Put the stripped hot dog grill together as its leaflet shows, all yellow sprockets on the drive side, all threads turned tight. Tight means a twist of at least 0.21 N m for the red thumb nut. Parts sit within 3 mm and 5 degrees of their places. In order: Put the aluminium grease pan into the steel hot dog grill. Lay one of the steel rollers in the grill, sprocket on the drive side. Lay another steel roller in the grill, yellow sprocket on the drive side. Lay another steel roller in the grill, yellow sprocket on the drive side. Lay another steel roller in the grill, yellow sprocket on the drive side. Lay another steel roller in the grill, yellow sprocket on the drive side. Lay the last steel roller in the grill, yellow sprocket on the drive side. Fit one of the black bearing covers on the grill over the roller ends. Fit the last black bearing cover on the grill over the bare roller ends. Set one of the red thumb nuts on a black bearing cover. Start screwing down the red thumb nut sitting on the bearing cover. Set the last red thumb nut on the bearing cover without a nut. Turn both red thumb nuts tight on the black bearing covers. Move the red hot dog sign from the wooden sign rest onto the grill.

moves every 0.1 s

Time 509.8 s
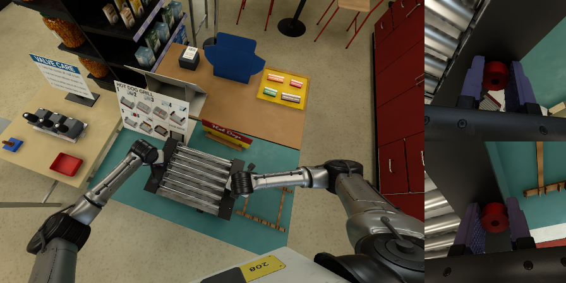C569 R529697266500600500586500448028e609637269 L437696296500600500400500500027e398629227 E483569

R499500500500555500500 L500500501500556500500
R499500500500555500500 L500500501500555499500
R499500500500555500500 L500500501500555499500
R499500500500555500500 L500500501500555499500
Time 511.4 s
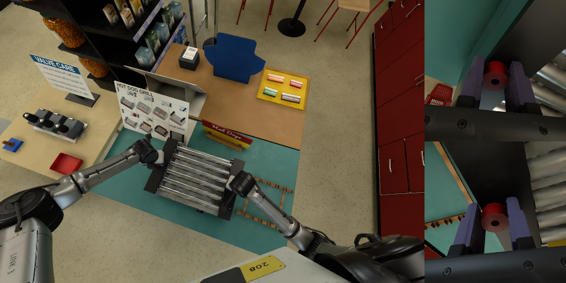C569 R529697266500600500413500549028e589657211 L437697296500600500600500504027e392609242 E483569

L500499499500505500500
L500499500500501500500
hold
hold
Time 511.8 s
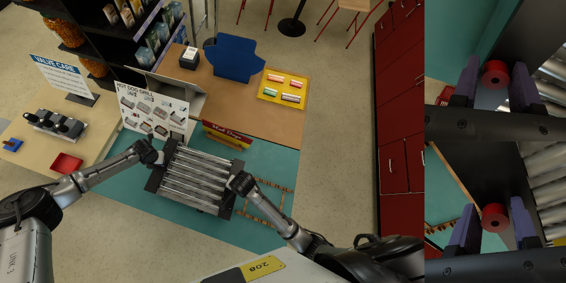C569 R529697266500600500415500553036e588657210 L437696296500600500600500499036e391609242 E483569

hold
hold
R499499500500478500500 L500500500500478500500
R499499500500455500500 L500500500500456500500
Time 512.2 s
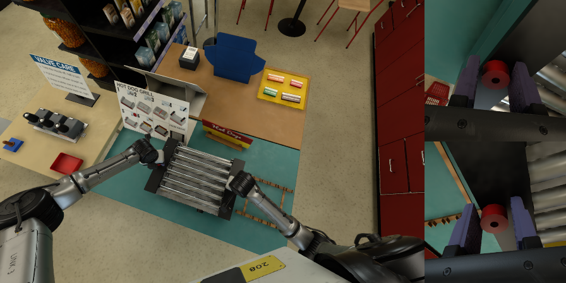C569 R529697266500600500409500542036e590657213 L437696296500600500599500511036e392610242 E483569

R501500501500446500500 L500501500500446500500
R501500501500445500500 L500500500500445500500
R500500500500445500500 L499500500500445500500
R500500500500445500500 L500500500500445500500e502509494
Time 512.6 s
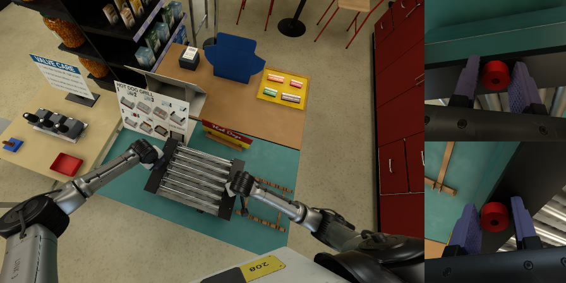C569 R529697266500600500411500455036e602654230 L437696296501600500553500585036e392615237 E483569

R500500500500445500500 L501500500500445500500
R500500500500446500500 L500500500500446501500
R500500500499446500500 L500501500500446500500
R500500500499446500500 L500500500500445500500
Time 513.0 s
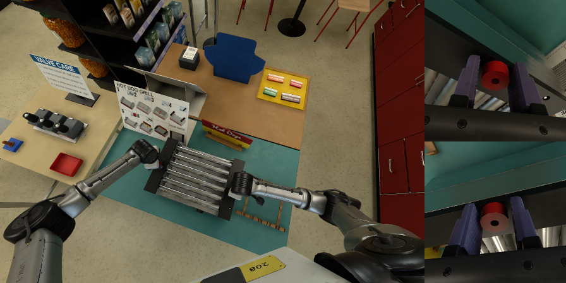C569 R529697266500600500470500404036e608648246 L437697296500600500476500597036e393619234 E483569

R500500501500445500500 L500500500500445500500
R500500500500445500500 L500500500500445500500
R500500500499446500500 L500500500500445500500e505511493
R500500500499446500500 L500500500500445500500
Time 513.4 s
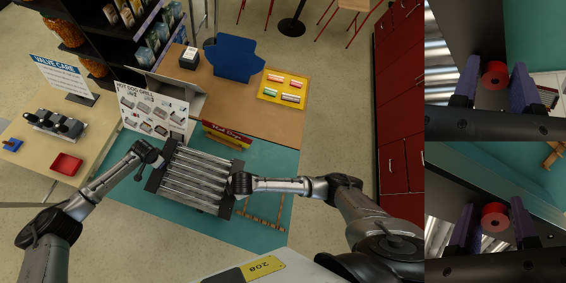C569 R529697266500600500539500408036e610642260 L437696296500600500419500558036e395625230 E483569

R500500500500445500500 L500500500500445500500
R500499500500445500500 L501501499500446500500
R500499500500445500500 L501500500500446500500
R500500500500446500500 L500500501500445500500e508512493
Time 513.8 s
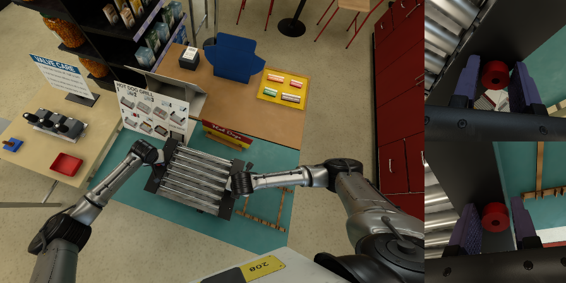C569 R529697266500600501597500474036e609636272 L437696296500600500404500473036e399631226 E483569

R500500500500446500500 L499500500500445500500
R500500500499445500500 L500500500500445500500
R500500500499445500500 L501500500500445500500
R500500500500446500500 L500501500500445500500
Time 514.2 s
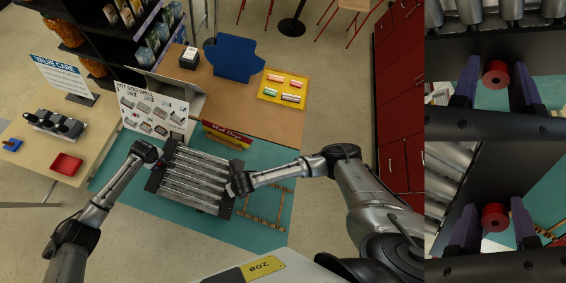C569 R529697266500600500586500552036e606629282 L437696296500600500454500411036e403636223 E483569

R499500500500445500500 L499500499500445500500e513513492
R500500500500445500500 L500500499500446500500
R500499501500445500500 L501500501500446501500
R500499500500449500464 L501501500500448501464
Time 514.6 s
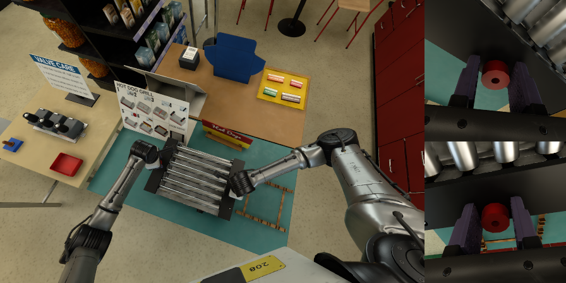C569 R529697266500600501522499598036e601622291 L437696296500600500531500405036e410642219 E483569

R500500500500466500500 L500500500500465500500
R500500500499484500500 L499500500500484500500
hold
hold
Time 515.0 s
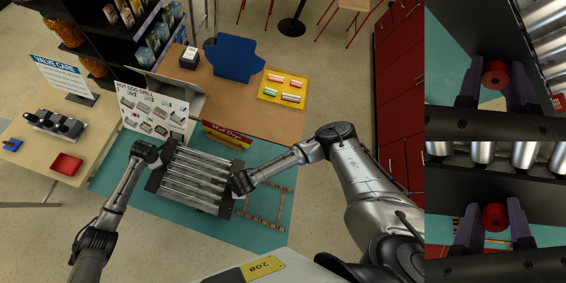C569 R529697266500600500499500600029e599619295 L437696296500600500552500415029e414645218 E483569

R500500500
L500500500
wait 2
R500500500500522500500 L500500500500522500500e489492504
R500500500500545500500 L500500500500545500500
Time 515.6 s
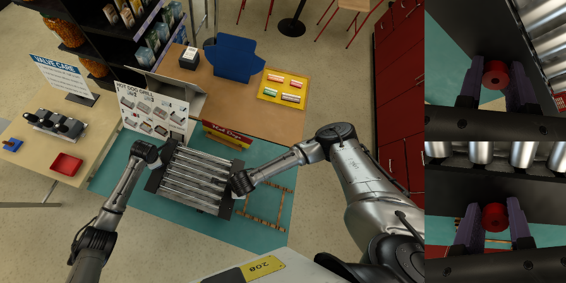C569 R529697266500600500502500600029e600620293 L437696296500600500550500413028e412644219 E483569

R500500500500555500500 L500500500500555500500
R500500500500555500500 L500500500500556500500
R500500500500555500500 L500500500500555500500e482484509
R500500500500555500500 L500500500500555500500
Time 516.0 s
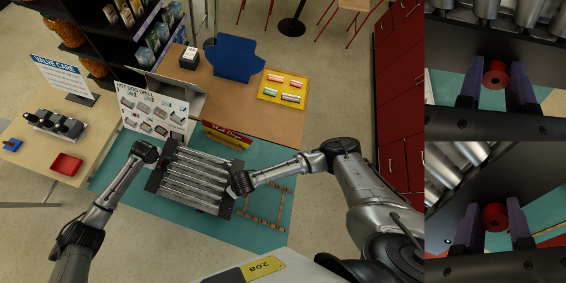C569 R529697266500600500573500568029e605627284 L437697296500600500472500404028e405638222 E483569

R500500500500556500500 L500500500500555499500
R500500500500556500500 L500500500500555499500
R499500500500555500500 L500500500500555500500
R499500500500555500500 L500500500500556500500
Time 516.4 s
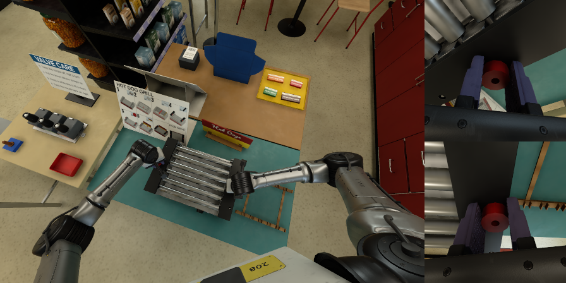C569 R529697266500600500599500484029e609634275 L437696296500600500407500462028e399632226 E483569

R499500500500555500500 L500500500500556500500e490484510
R499500500500555500500 L500500500500555499500
R499500500500555500500 L500500500500555500500
R499500500500555500500 L500500500500555500500
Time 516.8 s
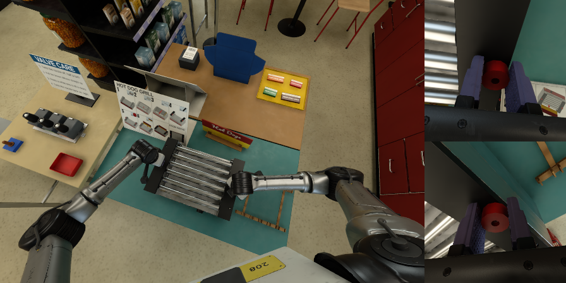C569 R529697266500600500556500417029e610640264 L437697296500600500409500542028e396626230 E483569

R499500500500555500500 L500500500500555500500
R499500500500555500500 L500500500500555500500
R499500500500555501500e494517464 L500500500500556500500e494485510
R499500500500556501500 L499500500500556500500
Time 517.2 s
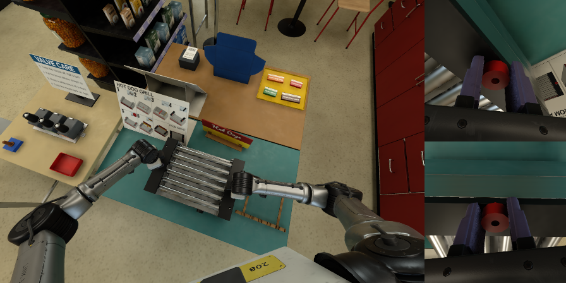C569 R529697266500600500479500402029e609646250 L437697296500600500468500595028e394620234 E483569

R499500500500556501500 L499500500500555500500
R499500500500555501500 L499500500500555500500
R499500501500555500500 L499500500500556500500
R499500501500551500500 L499500500500551500500
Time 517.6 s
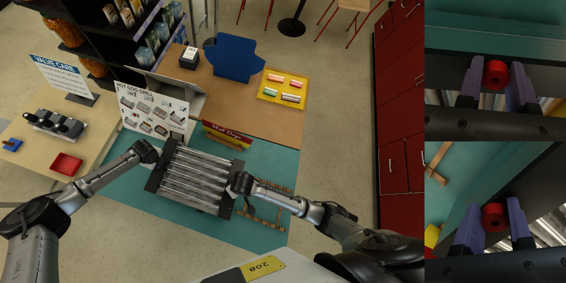C569 R529697266500600500420500440029e604652234 L437697296500600500538500593028e392615237 E483569

R499500501500533500500 L499500500500533500500
hold
hold
hold
